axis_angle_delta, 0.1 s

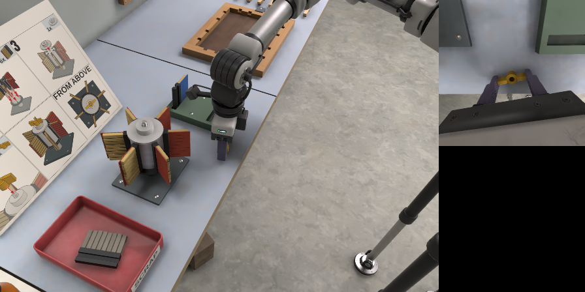R 640 219 16, 0 0 -100, 34 -94 0, 55. Camera 373 729 654, 32 -59 -74, -85 -52 4

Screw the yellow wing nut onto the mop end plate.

position: 0.1 0.0 0.7; rotation: 0.00 0.00 1.00 1.0; gripper: 4.5
